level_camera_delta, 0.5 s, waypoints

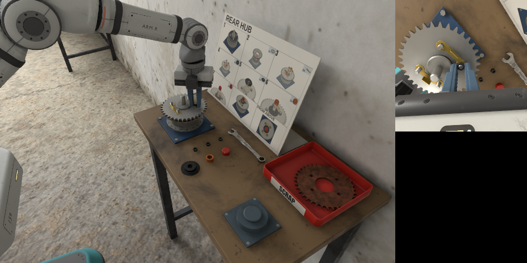R -29 509 741, 0 100 0, 98 0 -18, 12. Base. Camera 605, -3 65 76, 100 4 0

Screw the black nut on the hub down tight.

R498500502499602501497 B500500500
